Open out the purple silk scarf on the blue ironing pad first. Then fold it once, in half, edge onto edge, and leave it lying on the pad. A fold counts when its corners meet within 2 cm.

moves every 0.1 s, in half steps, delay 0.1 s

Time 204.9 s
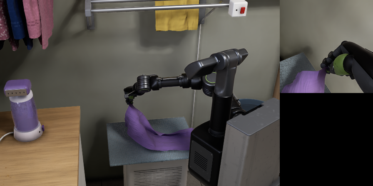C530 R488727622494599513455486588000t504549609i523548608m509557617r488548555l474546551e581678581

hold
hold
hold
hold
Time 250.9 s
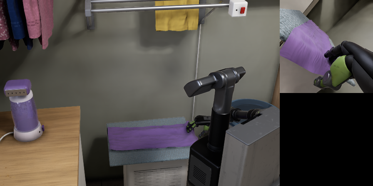C530 R576782633456590504410456508063t516510613i525588613m507591614r488547563l474544558e644718569

R492500501
R487502501
R484504503
R479504503
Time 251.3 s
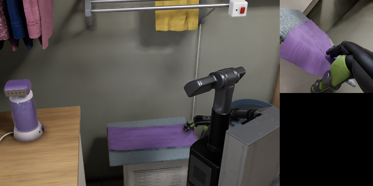C530 R574782633456590503410456508083t516498613i525597611m507602614r488547563l474544558e643717570

R477504504
R478502501
R478500501
R478498501
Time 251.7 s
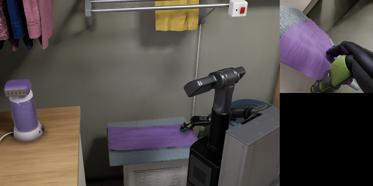C530 R570783634457590503410456508083t516498613i525597611m507602614r488547563l474544558e640716573

R481498502
R489496500
R497498499
hold
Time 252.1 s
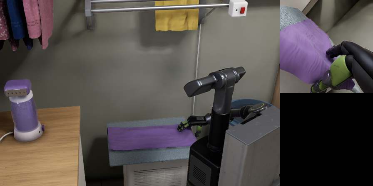C530 R567783634457590503410456508083t516498613i525597611m507602614r488547563l474544558e638715575

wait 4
R502498499
hold
R500498500
hold
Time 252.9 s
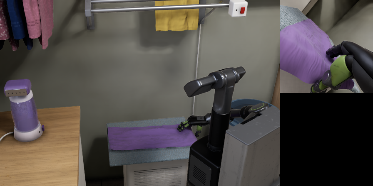C530 R567783634456590504410456508083t516498613i525597611m507602614r488547563l474544558e638715574

hold
R501496497t500506500i500494502m500494500
R505492496t500512500i500489502m500488500
R507492497t500512500i500494501m500488500
R508492499t500511500i501496501m500489500
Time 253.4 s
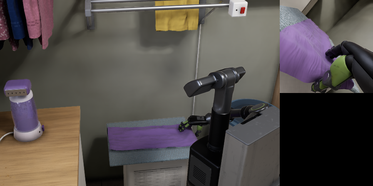C530 R567783634457590504410456508073t516504614i525590613m507596614r488547563l474544558e639715574

R508492499t501515499i500492501m500492500r500500499l500500499
R508490499t502530494i499483500m499486499r500500498l500500498
R505490498t503537489i499478499m499482497l501500498
R505492498t502524492i499483498m499485497r500500498l501500498
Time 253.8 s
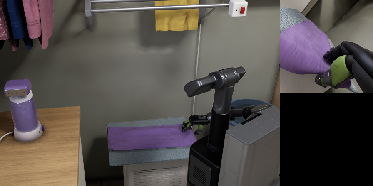C530 R569781634456590504410456508041t517523612i525578614m507583614r488547562l474544557e640715573

R505490498t501508498m500491499r500500498l501500498
R508492499t499494504i500497499m500497501r500500498
R508492499t498491505r500500498l500500498
R506490499t499492504m500501501r500500498l500500498
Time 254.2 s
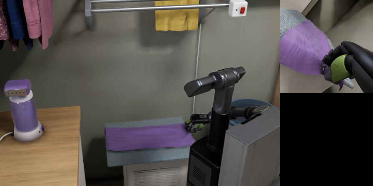C530 R570780634456590504410456508006t518543608i524561612m506568612r488547560l475544555e641716572

Rt499494503i501501501r500500498
Rt500495502
Rt499489502i501513502m501507501r500499506l500500505
Rt500485501i501518501m501512501l499501504
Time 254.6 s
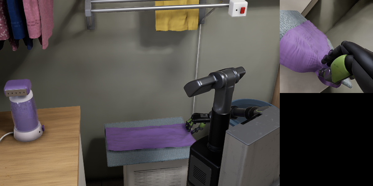C530 R571779634456590504410456508016t517534612i525563613m506569613r488547558l475544553e642716571

Rt500483501i500520500m500515501
Rt500488500l499500502
Rm500506500
hold
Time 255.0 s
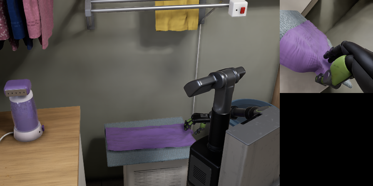C530 R571779634456590504410456508050t517517613i526583613m507583614r488546564l474544557e642716571

hold
R507494501
R520490504
R527484512
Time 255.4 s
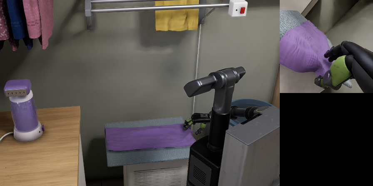C530 R571779634457590504410456508054t516515613i525585613m507586614r488546564l474544558e642716571

R529482516
R526482523
R522482530
R519482533
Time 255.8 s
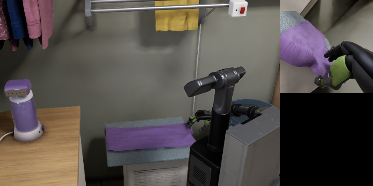C530 R577776637456590504410456508054t516515613i525585613m507586614r488546564l474544558e642716571

R517484532
R510488522
hold
hold
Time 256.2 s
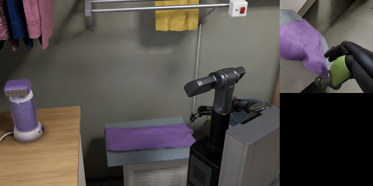C530 R581773644456590503410456508054t516515613i525585613m507586614r488546564l474544558e637714575

hold
R492504493501510502500t500495500i500505499m500505500
R483508486502520505500t500492500i500508499m500508500
R478508479503526507500
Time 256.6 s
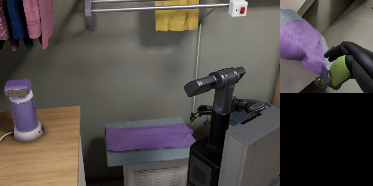C530 R580773644456590505411456510056t516514613i525586613m507587614r488546564l474544558e638714574

R476508480502528505500
R476512486502522505500
R481520493502514504500
R488526497
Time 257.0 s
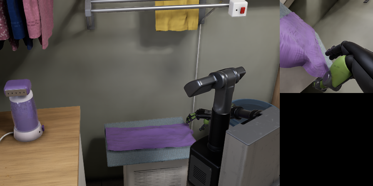C530 R576775641454588514416452525070t516507613i525593612m507593614r488546564l474544558e647720566

R491528500
R488526503
R486522502
R482512504
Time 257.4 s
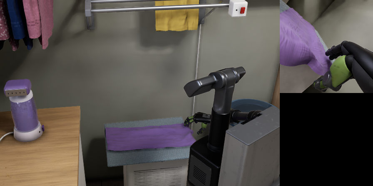C530 R574780641454587515417451527070t516507613i525593612m507593614r488546564l474544558e644718569

R480504505
R479498507
R480498505
R486498504
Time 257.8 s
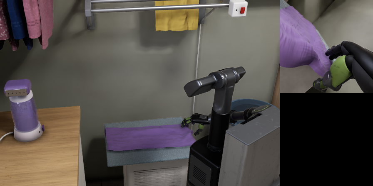C530 R570783642454587515417451527070t516507613i525593612m507593614r488546564l474544558e641716572

hold
hold
hold
R497490497501500502500
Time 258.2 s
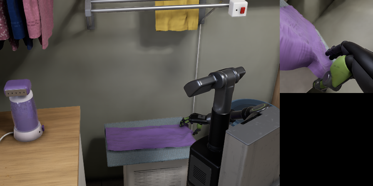C530 R568783643454587515417451527070t516507613i525593612m507593614r488546564l474544558e639715574

R497482497502500504500
R497478497501500506500
R498478496501500506500
R497478499503500507500
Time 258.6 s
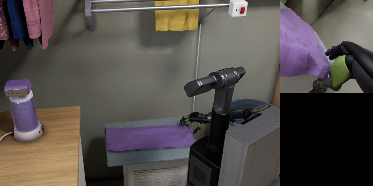C530 R568780642451586516418449527070t516507613i525593612m507593614r488546564l474544558e640715572

R499478498503500507500
R501480497502500510500
R501480497501500508500
R499486498502500505500
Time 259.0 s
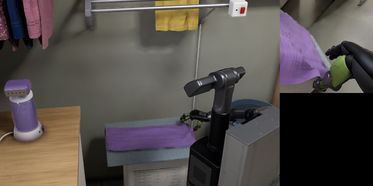C530 R567776642447583517421444526070t516507613i525593612m507593614r488546564l474544558e642716571

hold
hold
R499500498
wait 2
R497494493501494502500
